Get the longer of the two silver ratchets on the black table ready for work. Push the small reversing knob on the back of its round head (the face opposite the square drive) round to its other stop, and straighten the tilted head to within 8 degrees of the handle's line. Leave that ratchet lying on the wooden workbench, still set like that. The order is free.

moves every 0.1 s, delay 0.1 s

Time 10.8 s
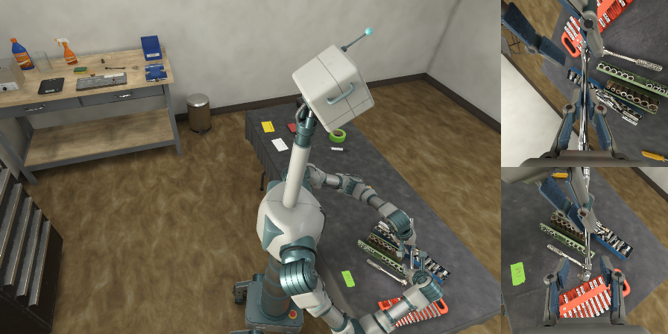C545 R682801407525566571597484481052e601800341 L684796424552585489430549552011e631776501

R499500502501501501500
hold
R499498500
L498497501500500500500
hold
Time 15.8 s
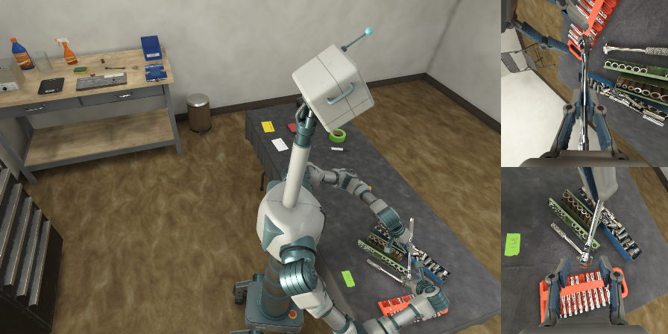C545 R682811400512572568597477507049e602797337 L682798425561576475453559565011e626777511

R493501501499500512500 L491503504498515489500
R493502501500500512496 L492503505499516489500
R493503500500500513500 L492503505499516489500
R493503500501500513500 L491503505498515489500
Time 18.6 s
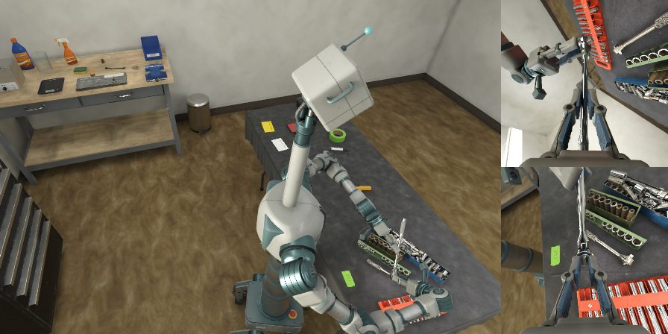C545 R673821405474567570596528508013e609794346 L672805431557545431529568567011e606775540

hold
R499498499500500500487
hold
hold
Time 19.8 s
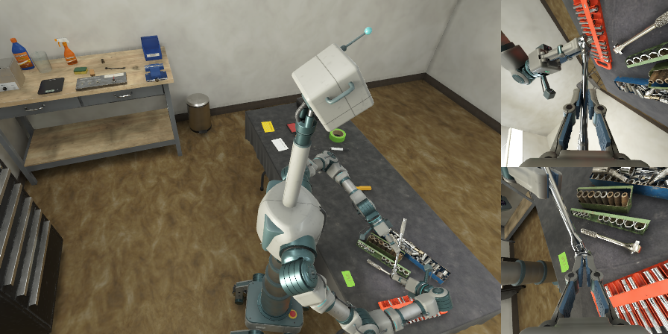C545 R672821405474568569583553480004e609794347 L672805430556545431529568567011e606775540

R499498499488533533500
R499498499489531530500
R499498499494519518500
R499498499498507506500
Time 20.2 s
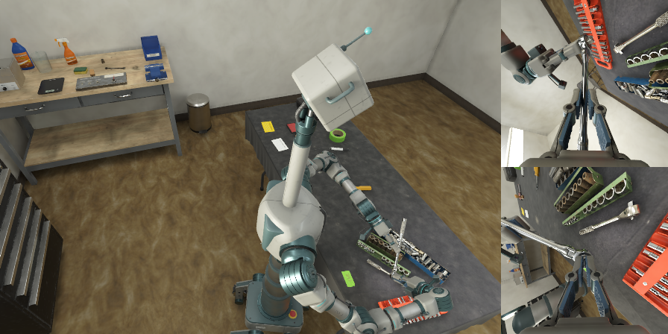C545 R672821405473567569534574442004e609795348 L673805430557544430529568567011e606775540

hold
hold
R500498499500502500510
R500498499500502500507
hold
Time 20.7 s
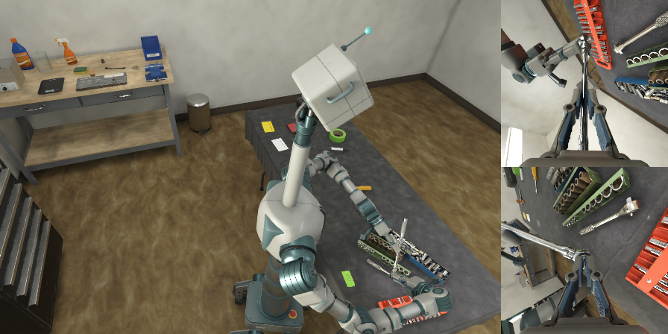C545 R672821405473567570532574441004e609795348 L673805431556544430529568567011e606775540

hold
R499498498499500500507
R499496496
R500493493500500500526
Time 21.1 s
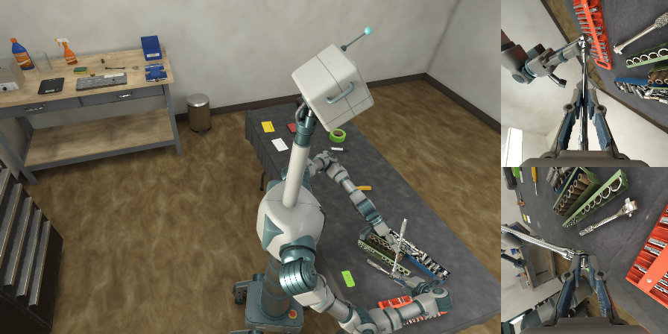C545 R673821405474567569531574440014e609795348 L672805431557545431529568567011e606775540

R502489490
R503487488
R502491492
R500496497
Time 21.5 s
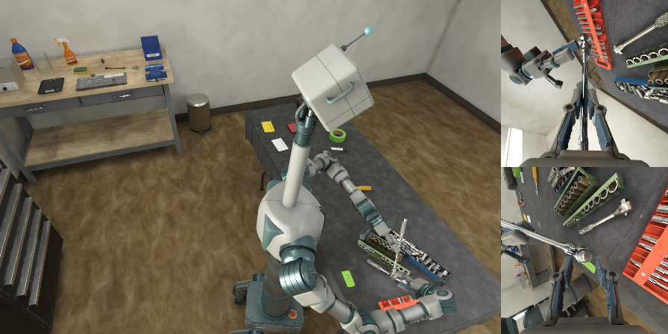C545 R674817401474567569531574440040e610793346 L672805430557545431529568567011e606775540

hold
R498498499
R498497498 L498497499499500500500
R500491491500503498500 L500495501497498502500
R502483483499505495500e497498483 L501493502495495505500
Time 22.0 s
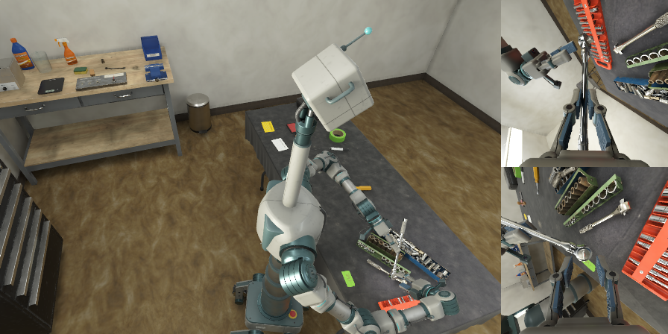C545 R674816400474567570531574440040e609793345 L672804431557544430528569567011e606775540

R502479477498506493500e495494472 L503489504492490509500
R500477474499506493500e493493470 L505485506490487513500
R497476473499506494500 L506484507488486514500
R495477474499506494500 L506484507488485514500
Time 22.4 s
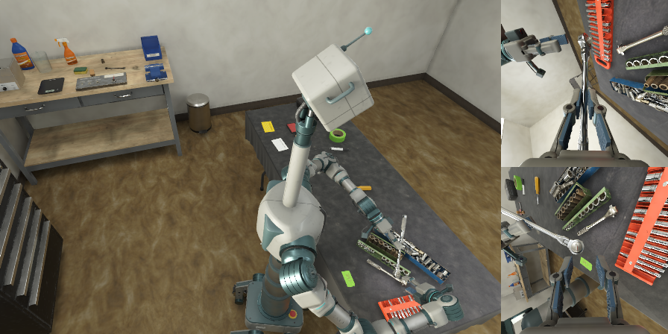C545 R675808391486570570532570436040e607792335 L674801433559545433510579561011e605777540

R494477474499506494500 L505484507488485514500
R493477474499506494500 L505484507488485514500
R493477474498505494500 L506484507488485514500
R492478474498505494500 L506484507488485514500
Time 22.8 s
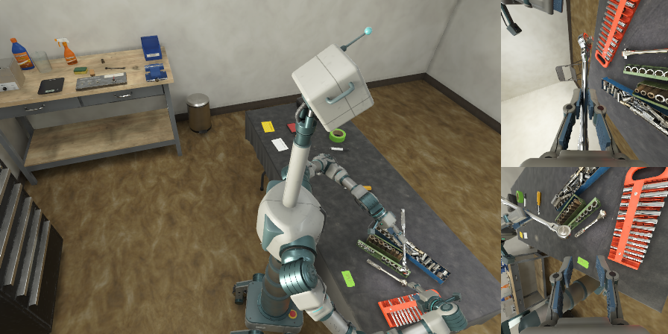C545 R673799380500573569532565431040e601791325 L677795436564546439478587544011e604779539

R491478475499506494500 L506484507488485514500
R490478475499506494500 L506484507487486514500
R490478475499505494500 L506484507487486514500
R490478475499505494500 L506485508488485514500
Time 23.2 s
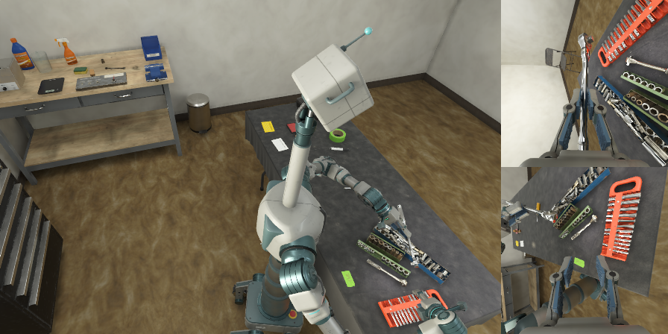C545 R670789368513574566532560427040e595790316 L681789439566550445451585519011e605781536

R489478475499505494500 L506484508488485514500
R488478475499505494500 L505484507488486514500
R488478475499505495500 L505484507488486514500
R488479475498505495500 L505484508488485514500
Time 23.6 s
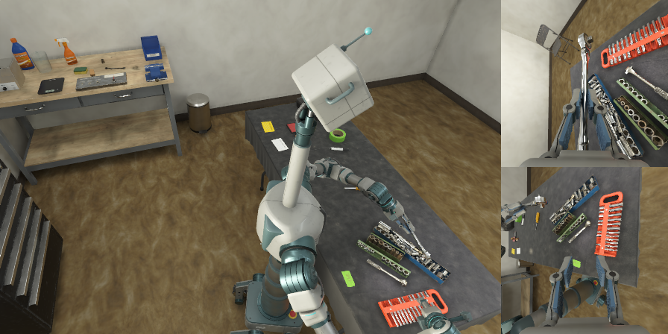C545 R666780357526573564531556423040e588788308 L684783443567555450432573490011e608781533

R488479476498505494500 L506484508488485514500
R488480477499505495500 L506485507488486514500
R491483482499504496500 L505484508488486514500
R494489489499502497500 L505484508487485514500
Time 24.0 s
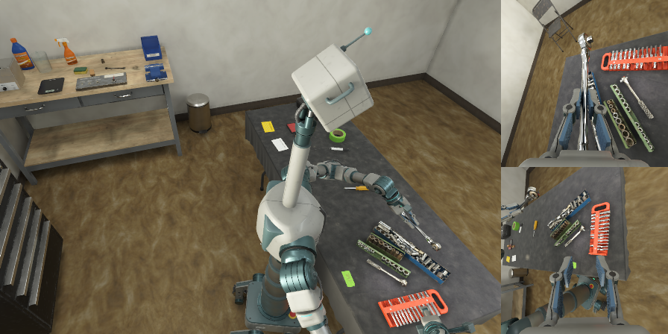C545 R661771346537572559529552420040e581785302 L687777446564561454423552462011e612781529

R496494496500501499500 L506485508487485514500
R498497499 L506484508488486514500
L505484509488486514500
L505484508488486514500
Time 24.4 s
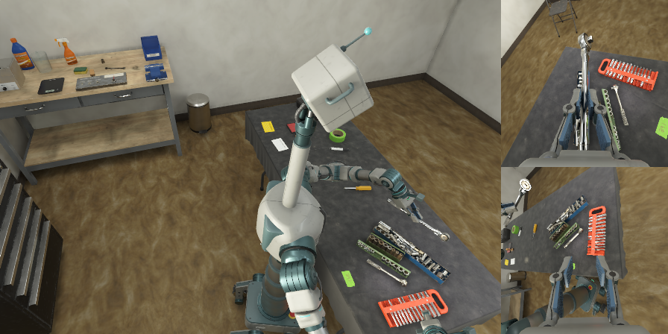C545 R659769342540571558528551419040e579784300 L690771449560567456427524437011e617779525

L504487507490488511500
L502490505493492507500
L500494503496496503500
L499496501499499501500
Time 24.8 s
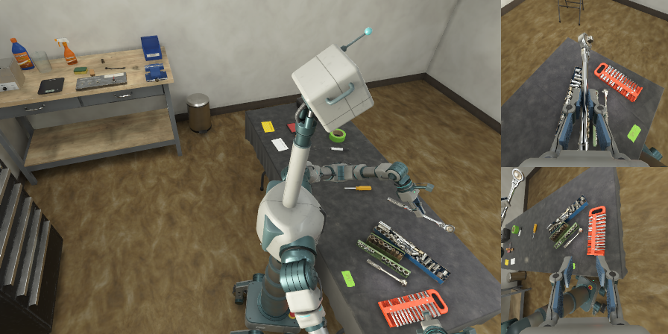C545 R659769342540571558528551419040e579784300 L692766452556571456438501422011e620777522

hold
hold
hold
hold
R499498502 L498498503
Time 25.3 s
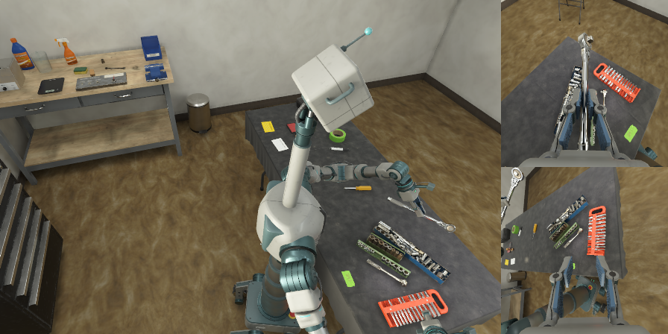C545 R659769342540571558528551419040e579784300 L693766452555571456438500422011e620777522

hold
hold
hold
B499502502
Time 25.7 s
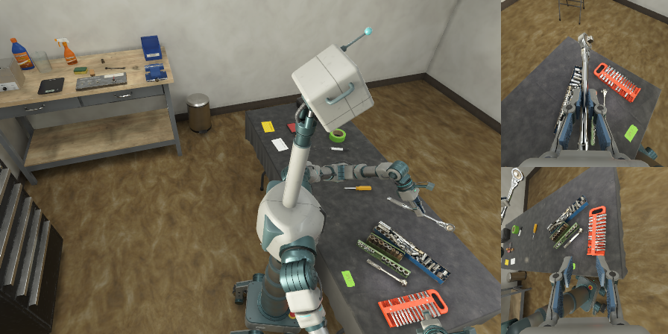C545 R659769343540571558528551419040e580784300 L692766452555571456438500422011e620777522

B497507508
B495514517
L498498506 B492522527
B489530535
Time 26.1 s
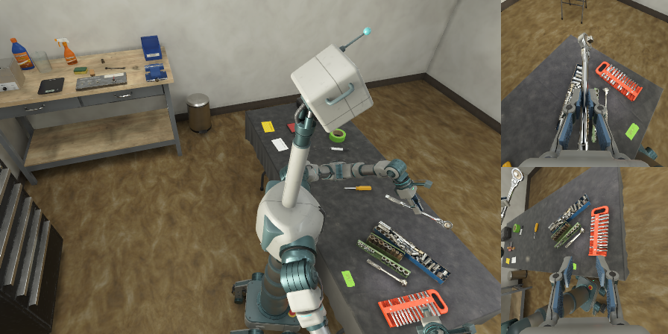C545 R661769347538571560530551420040e582784304 L691766458556571458440501420011e616777527

R498496508 B486537543
Re500503502 B483543551
B480548557
B478552563
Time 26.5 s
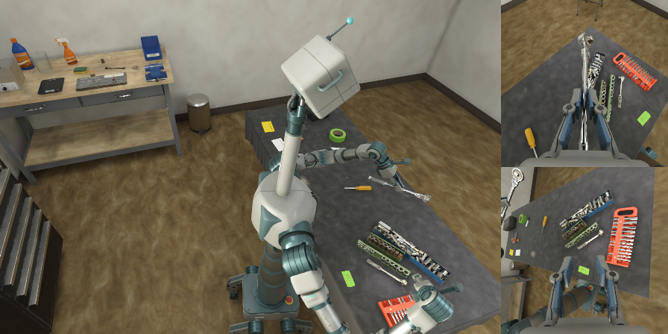C545 R664769380530571564541551424040e593784327 L680766494561571466451501413011e596777553

B476555568
B474558572
B473561575
B473562578
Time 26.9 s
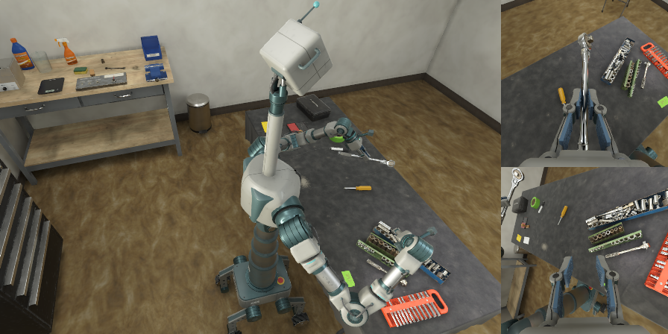C545 R661769431516571569556551434040e602785363 L653766546567571479470500405011e559777585

B472563578
B472563578
B473563576
B474560574
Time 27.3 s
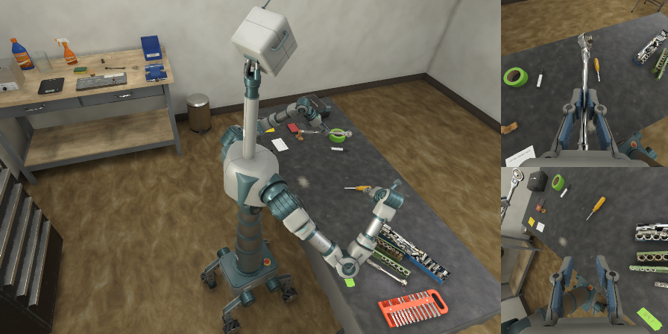C545 R644769487499571570570551449040e603785407 L609766596570571495493500400011e509777612

B475557570
B477553566
B480549560
B482544554
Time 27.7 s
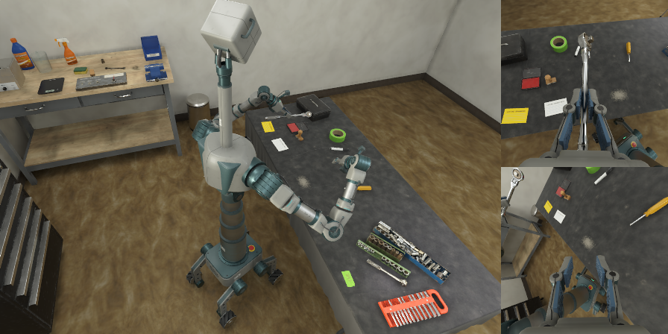C545 R617768534484571568579551466040e595785446 L559766632570571511515500401011e459777626

B484539547
B487532539
B490525531
B493518522
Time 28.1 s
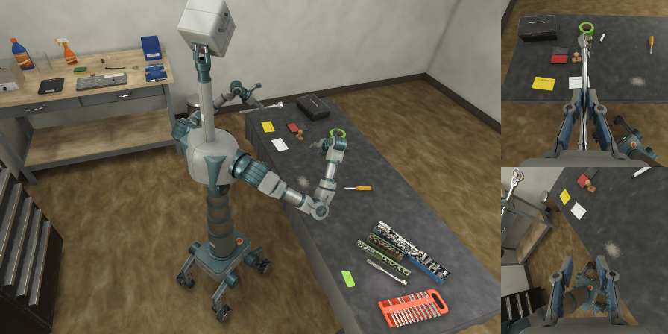C545 R593768561474571565583550478040e585785470 L521766650568571521530500405011e424777628

B496511513
hold
B503502502
B507504503
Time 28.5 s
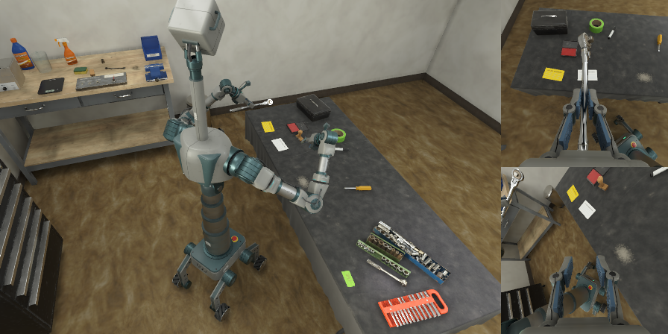C545 R585768568471571564584550481040e581785477 L509766654566571524534500406011e414777628

B511507506
B515510509
B519514512
B522516515
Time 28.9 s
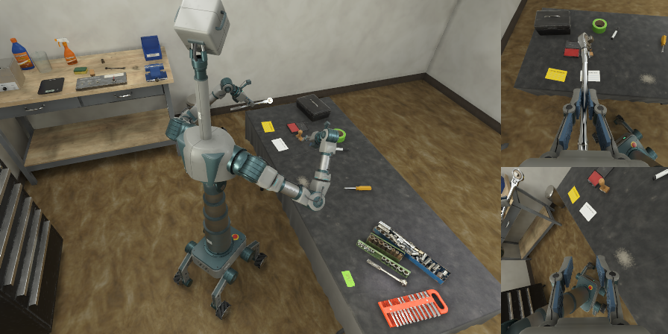C545 R587769575470571564584551483040e582785486 L509766659565571526536501407011e411777632

B526518518
B530520520
B533523522
B536525524
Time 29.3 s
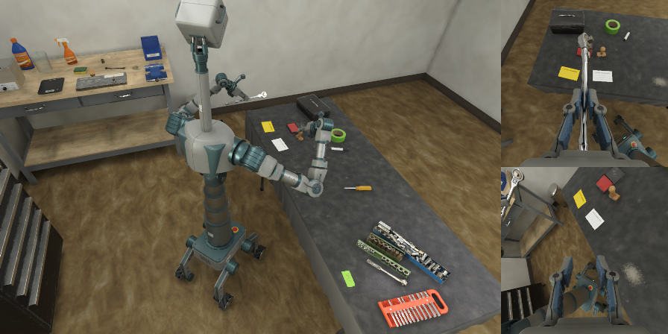C545 R582768596467571562585551488040e583785507 L500766676564571529541501409011e404777644

B539527526
B542529529
B544532531
B547534532
